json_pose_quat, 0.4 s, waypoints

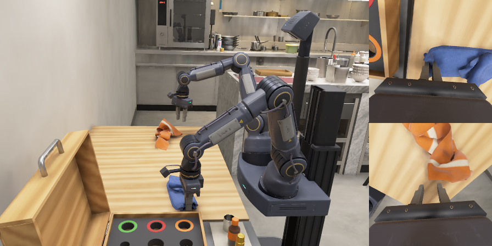R 442 -350 952, 2 -2 -100, 71 -71 3, 34. L 458 338 865, 1 -4 -100, 14 -99 4, 7. Base. Camera 555 1242 1485, -8 -94 -33, -100 7 3
{"right": {"position": [0.442, -0.350, 0.952], "rotation": [0.016, 0.924, 0.382, 0.005], "gripper": 0.034}, "left": {"position": [0.458, 0.338, 0.865], "rotation": [0.020, 0.997, 0.070, 0.004], "gripper": 0.007}, "base": [0.000, 0.000, 0.000]}

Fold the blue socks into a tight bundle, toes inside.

{"left": {"position": [0.458, 0.330, 0.860], "rotation": [0.016, 0.997, 0.072, 0.002], "gripper": 0.000}}
